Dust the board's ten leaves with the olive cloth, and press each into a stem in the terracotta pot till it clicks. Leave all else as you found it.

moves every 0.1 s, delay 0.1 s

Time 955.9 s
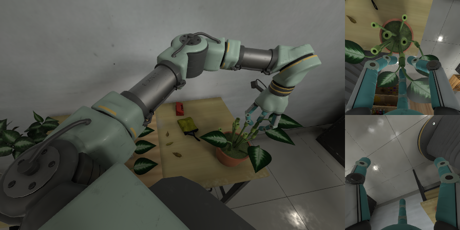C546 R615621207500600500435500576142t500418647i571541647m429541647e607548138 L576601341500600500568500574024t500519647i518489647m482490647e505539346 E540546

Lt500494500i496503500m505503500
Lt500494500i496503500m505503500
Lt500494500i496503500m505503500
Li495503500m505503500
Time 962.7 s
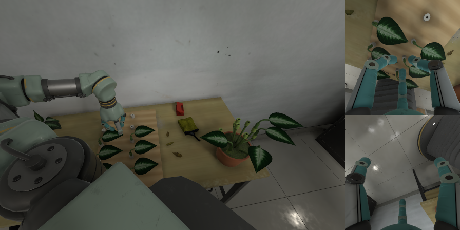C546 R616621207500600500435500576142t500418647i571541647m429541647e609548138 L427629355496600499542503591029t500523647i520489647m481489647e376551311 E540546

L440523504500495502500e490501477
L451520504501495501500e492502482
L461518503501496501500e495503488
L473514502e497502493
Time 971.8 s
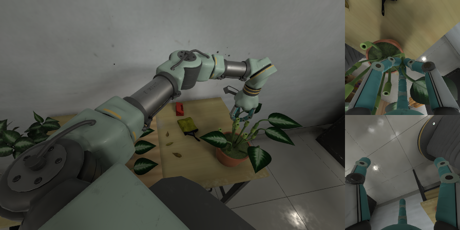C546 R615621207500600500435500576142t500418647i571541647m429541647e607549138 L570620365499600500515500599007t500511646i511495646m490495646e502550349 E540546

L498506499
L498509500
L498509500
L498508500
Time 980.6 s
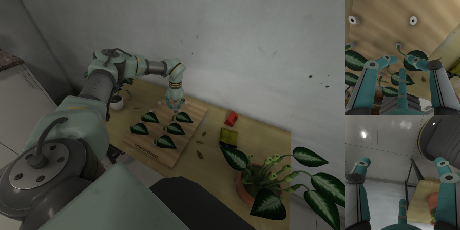C546 R616621207500600500435500576142t500418647i571541647m429541647e608549138 L499636398500600500586500551028t500522647i519489647m481489647e444554360 E540546

hold
hold
L494498502501500502500
L489499505503500504500
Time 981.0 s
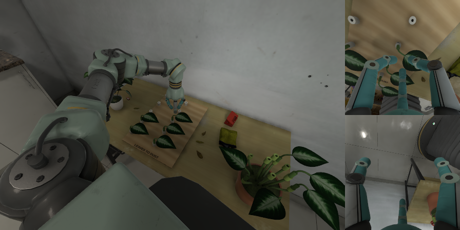C546 R616621207500600500435500576142t500418647i571541647m429541647e608549138 L499636398500600500586500551028t500522647i519489647m481489647e444554360 E540546

L489506505503500505500
L492513503
L496515501501500502500
L498511501
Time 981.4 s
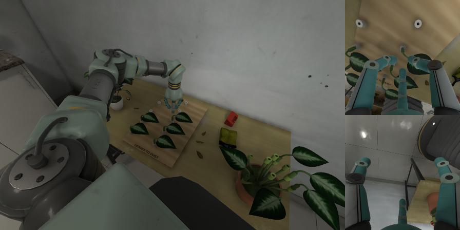C546 R616621207500600500435500576142t500418647i571541647m429541647e608549138 L496639400495600502586503551028t500522647i519489647m481489647e445555360 E540546

L499507500
L499503499
hold
hold
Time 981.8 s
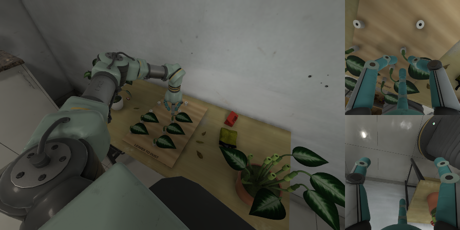C546 R616621207500600500435500576142t500418647i571541647m429541647e608549138 L495642400494600503586503551028t500522647i519489647m481489647e446556360 E540546

hold
L498511500
L498523501
L498531500
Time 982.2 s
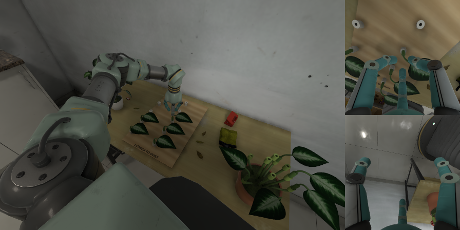C546 R616621207500600500435500576142t500418647i571541647m429541647e608549138 L495644400494600503586503551028t500522647i519489647m481489647e446557360 E540546

L499529500t500495500i496502500m504502500
L499526499t500494500i495503500m505502500
L500521499t500494500m505502500
L501513498t500494500i495503500m505503500
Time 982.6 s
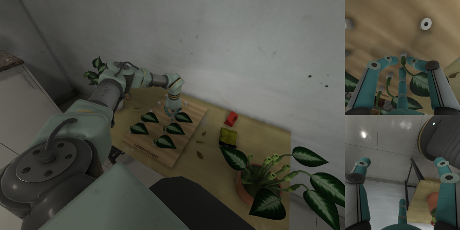C546 R616621207500600500435500576142t500418647i571541647m429541647e608549138 L495656400494600503586503551019t500517647i515491647m485491647e449565359 E540546

L500505499t500494500i495503500m505503500
Lt500494500i495503500m505503500
Lt500494499i495503499m505503499
Lt500496498i495503498m504503498
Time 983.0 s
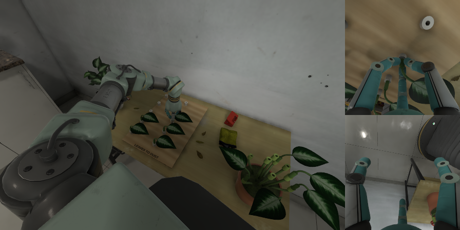C546 R616621207500600500435500576142t500418647i571541647m429541647e608549138 L495658400494600503586503551010t500512648i512493648m489493647e450566359 E540546

Lt500491495i488507493m511507493
Lt500486492i482511488m518510488
Lt500484491i480512486m519511487
Li481511487
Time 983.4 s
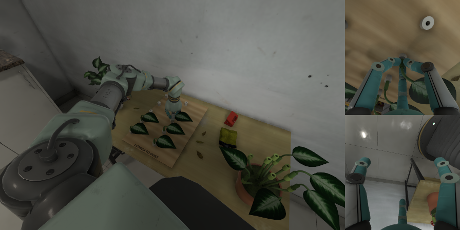C546 R616621207500600500435500576142t500418647i571541647m429541647e608549138 L495658400494600503586503551007t500510647i510494647m490494646e450566359 E540546

Lt500486492
hold
L499497499
L499488499
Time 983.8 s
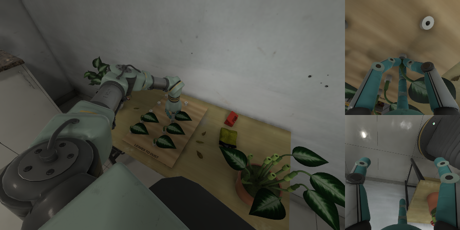C546 R616621207500600500435500576142t500418647i571541647m429541647e608549138 L495658400495600503586503551006t500510646i510494646m490495646e450566359 E540546

L500478498500499500500
L505470494500495500500
L512466486500490499500
L524464474500480499500
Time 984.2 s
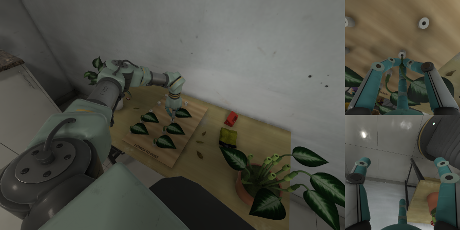C546 R616621207500600500435500576142t500418647i571541647m429541647e608549137 L496651399495600503584503554006t500510646i510494646m490495646e448562359 E540546

L534464463500472498500
L543465455500470499500m518509488
L546466451500471499500
L547468450500473499500
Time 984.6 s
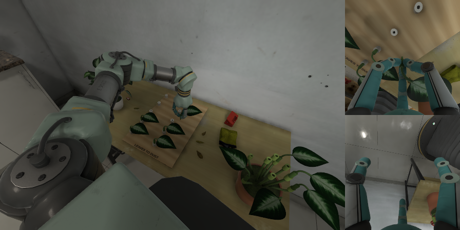C546 R616621207500600500435500576142t500418647i571541647m429541647e608549138 L509638386496600502563501578005t500510646i510494646m490495646e449556360 E540546

L547470449499475499500
L547471449499476499500
L548472449499477499500
L548473449499477499500
